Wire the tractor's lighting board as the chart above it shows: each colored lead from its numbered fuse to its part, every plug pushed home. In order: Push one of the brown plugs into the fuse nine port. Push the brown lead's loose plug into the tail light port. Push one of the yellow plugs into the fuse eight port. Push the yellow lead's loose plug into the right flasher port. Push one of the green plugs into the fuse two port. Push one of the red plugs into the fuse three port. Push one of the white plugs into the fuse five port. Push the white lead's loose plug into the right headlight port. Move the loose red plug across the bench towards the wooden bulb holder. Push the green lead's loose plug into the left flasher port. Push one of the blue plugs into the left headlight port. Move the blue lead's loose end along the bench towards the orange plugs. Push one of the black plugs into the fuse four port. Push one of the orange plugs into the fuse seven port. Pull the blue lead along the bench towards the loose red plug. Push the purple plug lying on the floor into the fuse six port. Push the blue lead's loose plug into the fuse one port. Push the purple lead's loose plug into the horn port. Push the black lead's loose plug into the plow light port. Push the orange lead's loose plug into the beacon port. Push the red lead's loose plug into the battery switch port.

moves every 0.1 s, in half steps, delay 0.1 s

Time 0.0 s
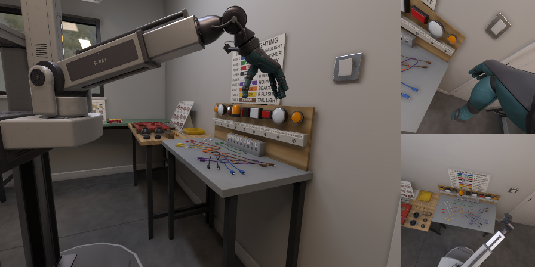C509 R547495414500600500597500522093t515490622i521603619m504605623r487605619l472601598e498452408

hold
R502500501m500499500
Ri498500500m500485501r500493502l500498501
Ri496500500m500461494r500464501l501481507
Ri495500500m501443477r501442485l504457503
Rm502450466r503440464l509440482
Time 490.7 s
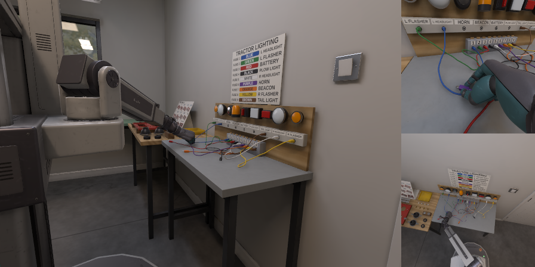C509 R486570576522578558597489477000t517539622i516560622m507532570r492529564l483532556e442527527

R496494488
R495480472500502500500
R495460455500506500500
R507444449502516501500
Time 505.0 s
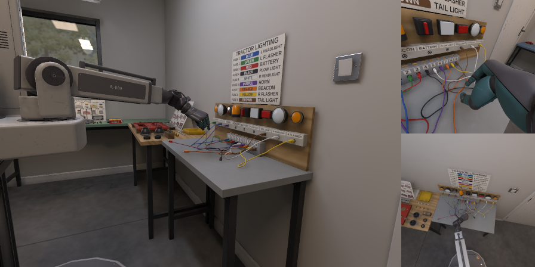C509 R507537517535587535582490444006t515530622i515565623m506536587r492532578l482532570e449496493

R509508484497494501500
R523520467496488502500
R535528446495484504500
R542532432493480503500t500499500i500502500
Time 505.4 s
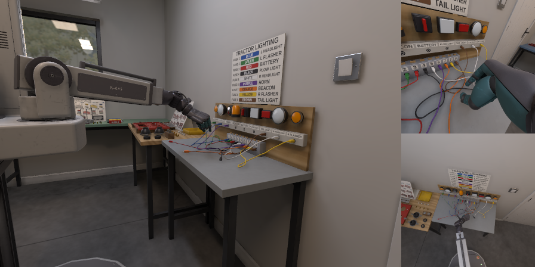C509 R509540512532588535585489449006t515530622i515565623m506536587r492532578l482532570e450497489

R547538425492478502500t500497500i499503500
R548540424491478503500
R545544424492478504500i500502500
R541546431493480503500
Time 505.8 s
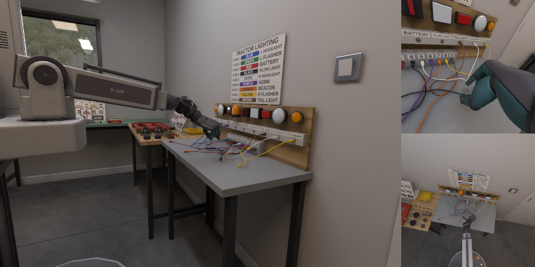C509 R518548497524591535593489464010t515527622i515567623m506536587r492532578l482532570e459502473

R533546445494484501500
R523544463494488501500
R514536480496492502500
R507526490
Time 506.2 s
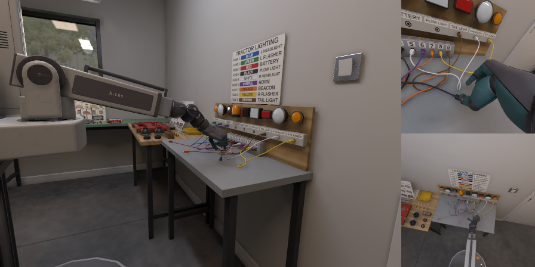C509 R524558487519592534596489476010t515527622i515568623m506536587r492532578l482532570e466509462

R502514497
hold
hold
hold
R502506504500496500500
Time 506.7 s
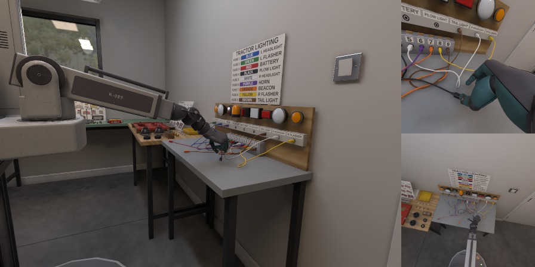C509 R525560486518592533597489476010t515527622i515568623m506536587r492532578l482532570e467512460

R503512507
R502516508500496500500
R500518507499496502500t501502500i500501500
R501524506499496502500t500506500i500498500
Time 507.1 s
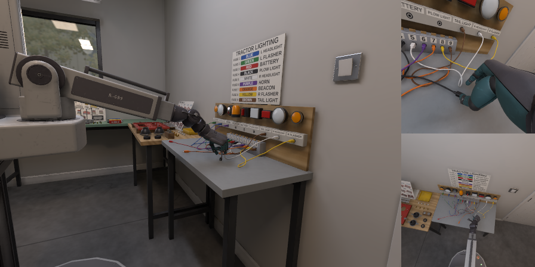C509 R525563487517593534597490480010t515527622i515568623m506536587r492532578l482532570e468515461

R501528506500496500500
R501530503500496500500t500505500i500497500
R501526503t500504500i500496500
R502518501t500504500i500496499
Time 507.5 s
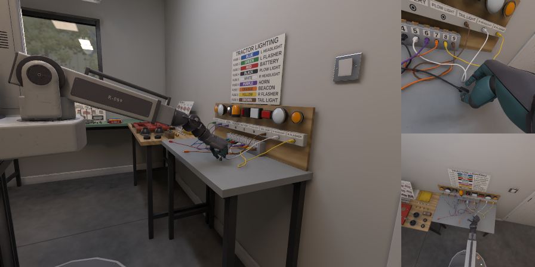C509 R524569488516593534598490482002t515534622i515565623m506536587r492532578l482532570e469519461

Rt500504500i501496499
R503508499i500498500
Rt499503500i500502500
Rt499505498i500499500m500500499r500500499
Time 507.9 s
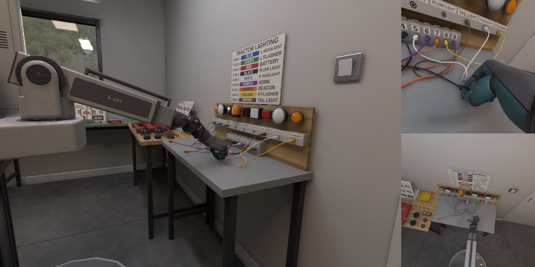C509 R524570488516593534598490482000t516537622i516563622m506536587r492532578l482532570e468520461

R504506501t501518491i502485495m501499496r500499496l501500497
Rt503529483i505471488m501498496l502499496
Rt504529483i506469487m500498496r500499496
Rt503528484i506469487m500498496r500499496l502499496
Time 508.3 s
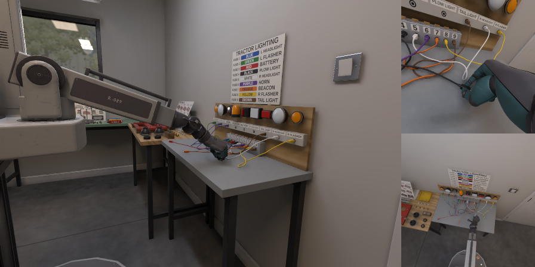C509 R524570488516593534598490482000t517541620i516562622m507535584r492531575l483532567e469520461

Rm500498496r500499496l501499496
Rt503527484m500499496r500499496l501499496
R501498496500496500500m500499496r500499496l501499496
R498494492500492500500i506470487m500499496r500499496l501500497
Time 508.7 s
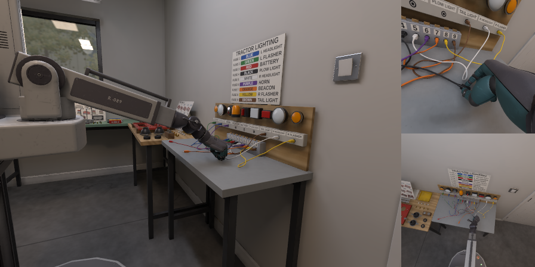C509 R524570488516593534598490482000t517541620i516562622m506534580r492530571l483530562e469520461

R497490486500486500500t502524487i505473489m500499496r500499496l501500497
R495488479500482500500t501516493i503481494m501499496r500499496l500500498
R492488473500480500500t500509496i502489497m501499496r500500496l500500498
R491488467499478502500m500499496r500500496l500501499
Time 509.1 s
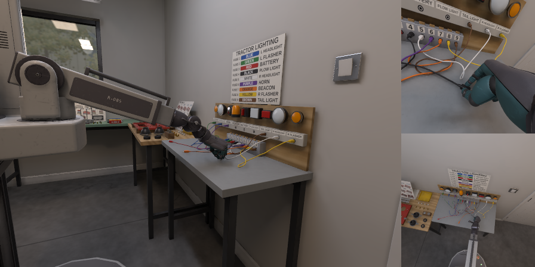C509 R523568484511593536599490495000t516541620i516562622m507533575r492528567l483530558e468518454

R491488464499476502500m500499496l500501499
R492490463500474500500i502488497m500500496r500500497
R492492458500472500500
R490494454501472503500
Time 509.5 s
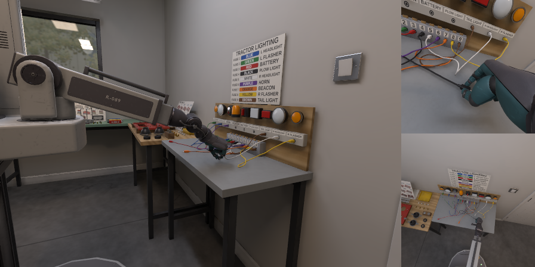C509 R520565476504593537599490514000t516541620i516563622m507532570r492528564l483531556e469516443

R489494449501468503500t501514494i502484495
R490496444500464500500t502517493i503480494
R490496444500462500500t503520490i504477492
R492498445500462500500t503524488i504474490
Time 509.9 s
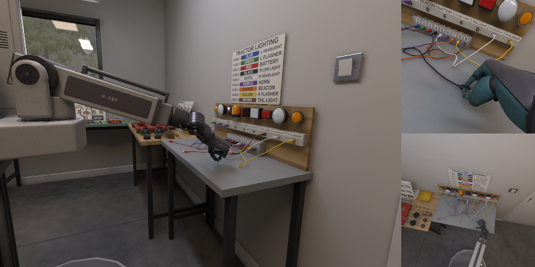C509 R518564466496593537593490535000t516541620i518562622m507533570r492528564l483531556e472515432

R494500449500462500500t504526485i501471487
R498504454499462502500t507527485i498470486
R500504461501462503500t510527484
R503506468501462503500i505470487
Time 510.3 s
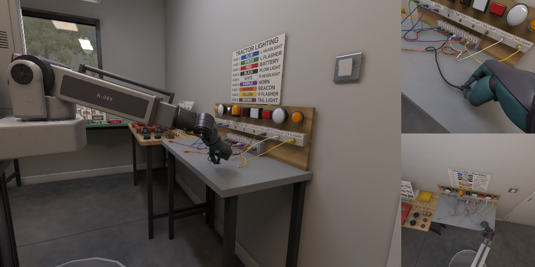C509 R516564456486593535580490559000t513541620i516561622m507533570r492528564l483531556e478515419

R505506475499462502500
R508506481499460502500
R511506491499460502500t503525487i505474490
R514506500499462502500t501526485i505472488
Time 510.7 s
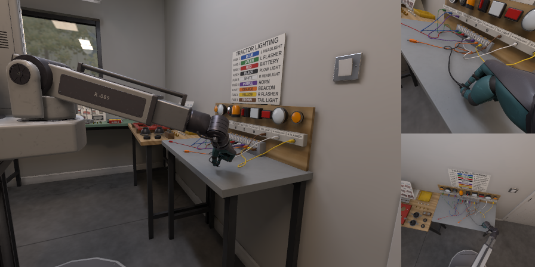C509 R517565451475593529557490581000t520541620i516561622m507533570r492528564l483531556e493517412

R516506511499462502500t500519491i504480493
R520508521499462502500t499511496i502488497m500500499r499500498l501500500
R521508529501462503500t498510496i500489497
R525510537501466503500i500488497
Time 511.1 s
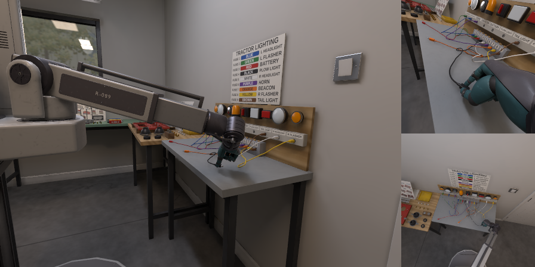C509 R520566453469593521536491593000t519540621i517562622m507532570r492528564l483531556e503518414

R528512547500478500500t500512495i502487496
R528512554500490500500t501513495i502485496r500501499l500500501
R523510548t502517492i503481494m500500501
R518508534t501512495i502487497
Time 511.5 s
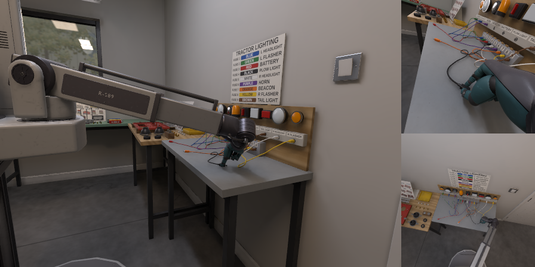C509 R525569463465592516522491597000t517540621i516562622m507532569r492529563l483531556e515520423

R509504518
R503502507t500512495
Rt500512495i501488497
Rt500511495i501490497
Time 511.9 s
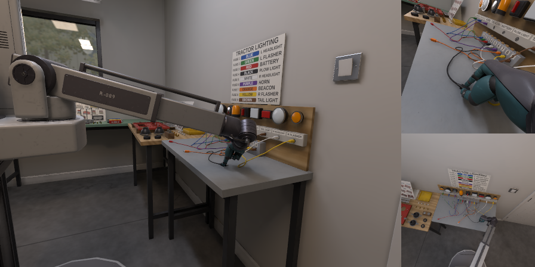C509 R527569466465592517523491597000t518540621i516561622m507532570r492529563l482531556e518521427

Rt500508497i501493498
Rt500503499i500498500r500500499
Rt501500500i500501500r500500501
Rt500499500r499500500
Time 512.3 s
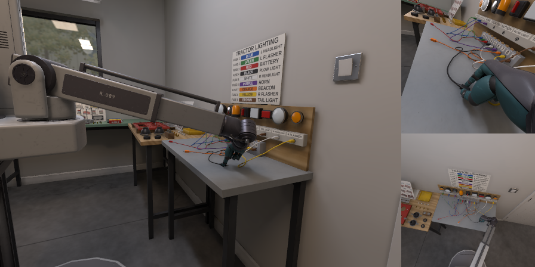C509 R527569466465592517523491597000t517539622i516562622m507532570r492529563l482531556e517521427

Rr500500499
Rt499499500i500501500r500500499
Rt500497500i500503501
Rt499490500i500507501m500500504r500500503l500500503
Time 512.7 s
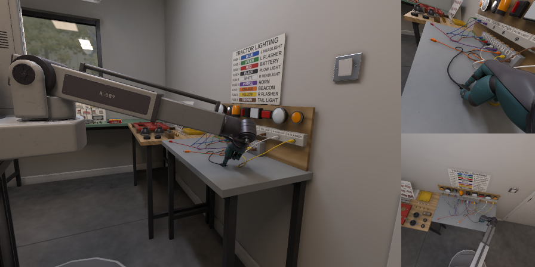C509 R527569466465592517523491597000t518537622i516564623m507532570r492529564l482531556e517521427

Rt498487500m500500507l500500505
Rt497487500i499504500m499502511r499501509l500501510
Rt496490500i499500500m499502507l500501506
Rt497492501r499501504l501500506
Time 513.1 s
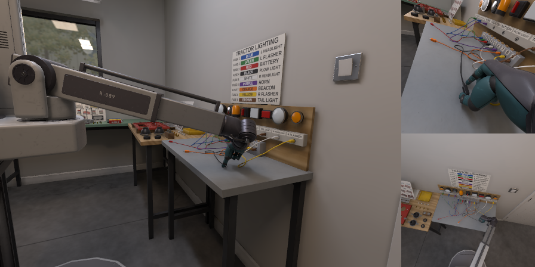C509 R527569466465592517523491597010t517527621i515570623m507533579r492529571l482531563e517521427

Rt497494501m500501503r500501503l500500505
Rt497495501i500499500m500501503r500501503l500501505
Rt497496501m500501503r500501503l500502504
R501500498m500501503r500501502
Rt497497502m500501503
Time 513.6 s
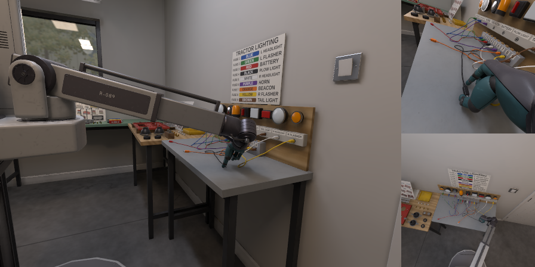C509 R527569466465592517523491597012t515524621i515568623m506535584r491531577l482532570e517521427

R502492501
R502484501t498499501
R501474503497502501500t500502500
R499468502494508501500t502504499
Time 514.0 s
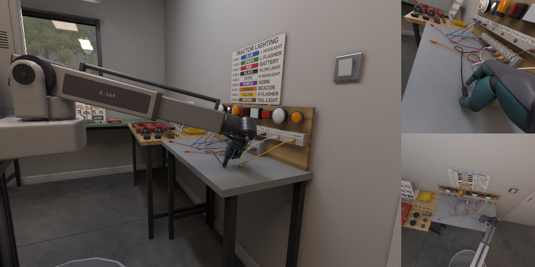C509 R527567466465592517523491597015t513522623i515568623m506536586r492532578l482532570e517519427

R501470503490514508500t502504499
R502478504484518516500
R503482507480520522500
R501486506478520524500
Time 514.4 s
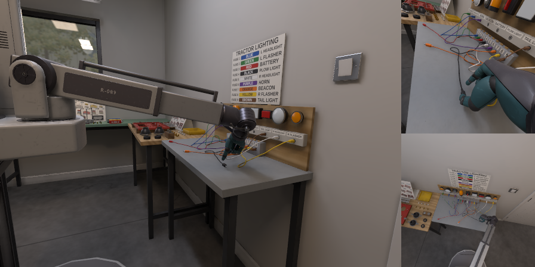C509 R526560467458590511535505593011t515526622i515568623m506536586r492532578l482532570e517511430

R501488506478522524500
R502490504480522522500
R501492503479524520500
R499492504477524518500
